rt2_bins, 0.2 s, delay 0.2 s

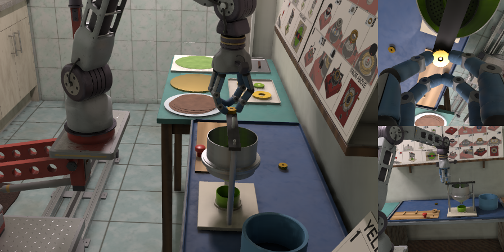R 759 -329 243, 0 0 -100, -95 -33 0, 18, tips 18 -17 146, 18 18 146, -18 6 143, -18 -5 142. Camera 695 -1388 675, -3 91 -42, 100 4 2

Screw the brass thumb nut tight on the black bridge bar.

0 128 128 128 128 128 128 249 128 128 128 128 128 128 128 128 128 128 128 128
